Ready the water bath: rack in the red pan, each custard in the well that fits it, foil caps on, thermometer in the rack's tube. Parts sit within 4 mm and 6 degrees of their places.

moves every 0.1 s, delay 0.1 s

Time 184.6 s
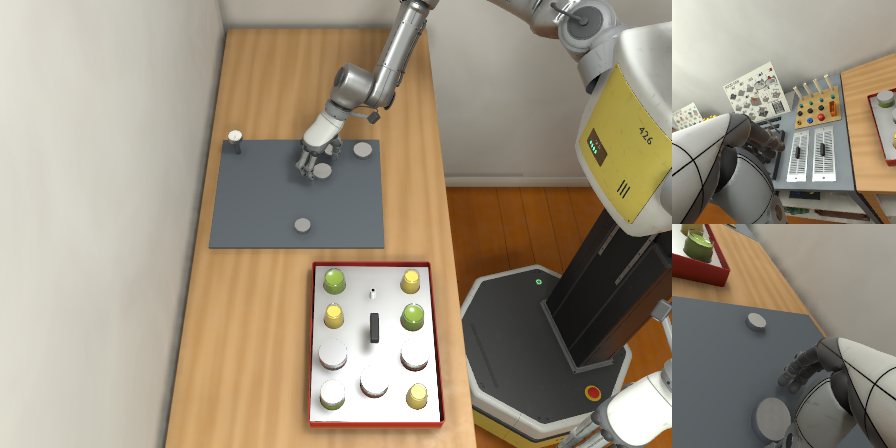C557 R491808497500600500422500437067t512509634i526592636m506592636r489543571e563712567 L593728310500600500586500551104t509510633i525388635m506387635r489387631e699660306

R501505501t500502500i500497500m500496500
R501511501t501504500i500496500m500495500
R501512501i500496500m500495500
R500510501t501503500i500495500m500494500
Rt501503500i500495500m500494500
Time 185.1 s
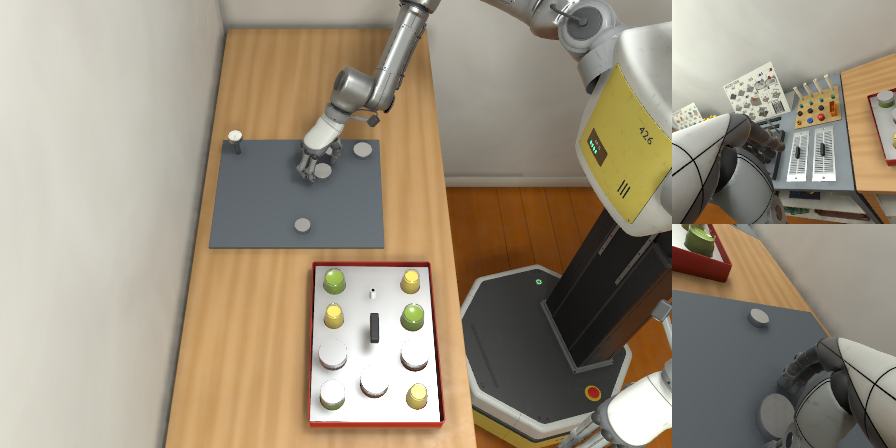C557 R491812497500600500422500437060t512512634i525589636m506588636r489543571e563715566 L593728310500600500586500551104t509510633i525388635m506387635r489387631e699660306

R501501500t501504500i500495500m500494500
Rt501504500i500495500m500494500
Rt501504500i500495500m500494500
Rt501504500i500494500m500494500
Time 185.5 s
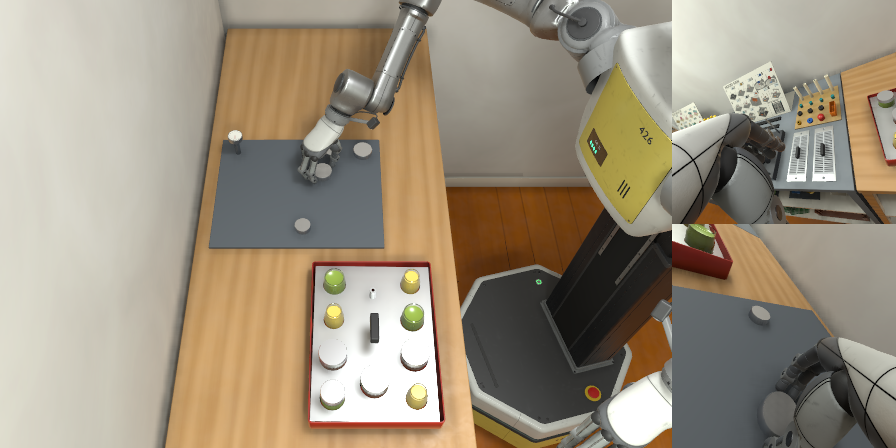C557 R491813497500600500422500437049t513516634i525582636m506580636r489543571e563716566 L594728310500600500586500551104t509510633i525388635m506387635r489387631e699660306

Rt500500499i500494500m500499500
Ri500494500
Rt500505500i500499500m500497499
Rt501511499i500498499m500495498r500500498
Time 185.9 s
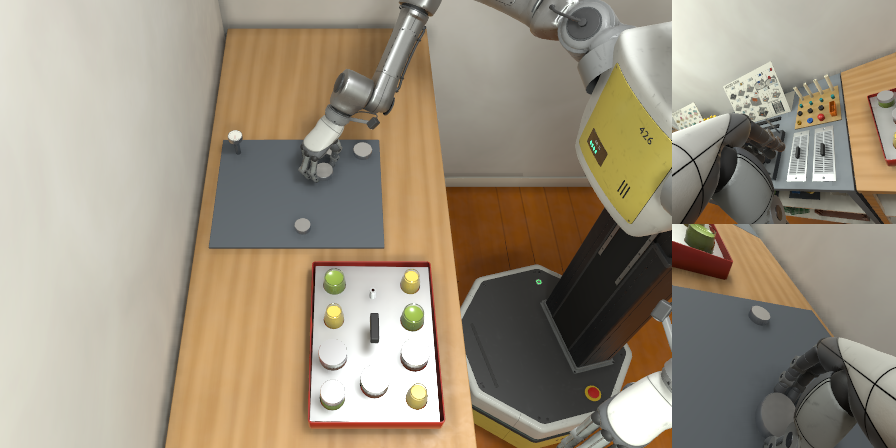C557 R491813497500600500422500437045t513516634i526576636m506578636r489543571e563716566 L593728310500600500586500551104t509510633i525388635m506387635r489387631e699660306

Rt501516498i499496498m500493498r500500497
Rt501515498i499494498r500500497
R501498500t501514498i499493499m500493498r500500497
R501492500t501514498r500500497
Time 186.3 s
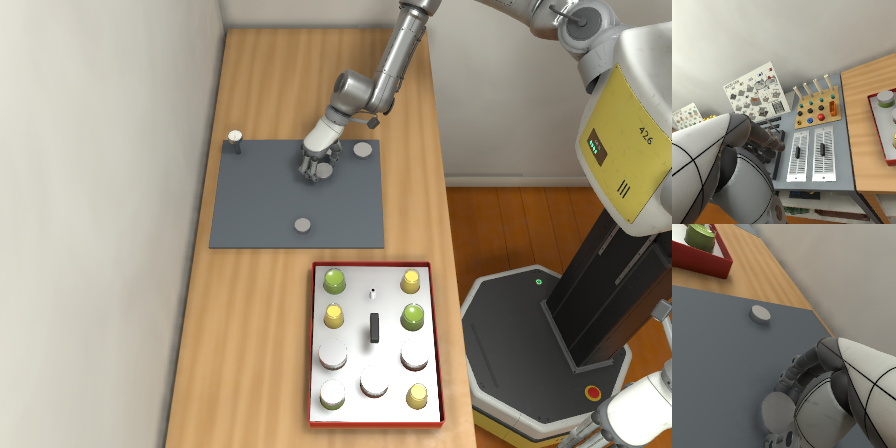C557 R491813497500600500422500437042t513519634i526577635m506577635r489543569e563716566 L593728310500600500586500551104t509510633i525388635m506387635r489387631e699660306

R501484499t501513498r500500497
R502472495t501514498r500501497
R504463490t501514498r500501497
R507459480500499500500t501514498r500501497
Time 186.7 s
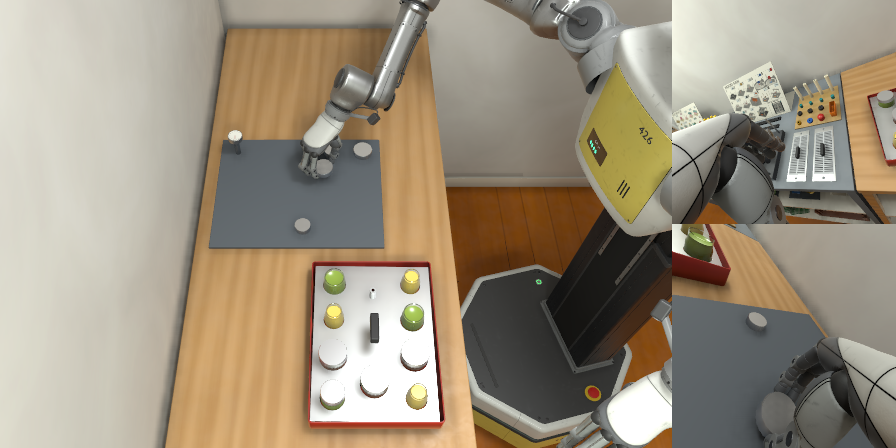C557 R491807496500600500422500437042t513519634i526577636m506576635r489544564e563712567 L593728310500600500586500551104t509510633i525388635m506387635r489387631e699660306

R510460469500498500500t501514498
R513465459500497500500t501514498r500501498e488484490
R516472454501497500500t501514498e484491486
R517479451500496499500t501514498r500502499
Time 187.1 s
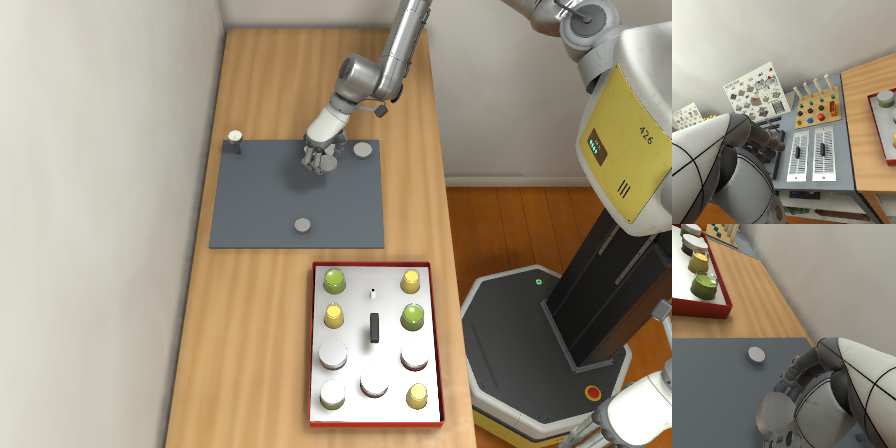C557 R495791485500600500424499436042t513519634i526577636m506576635r489545561e562704566 L594728310500600500586500551104t509510633i525388635m506387635r489387631e699659306

R519485450500496499500t501514498
R520487449500496500500t501514498
R522491449500496500500t501514498
R522494449499495500500t501514498
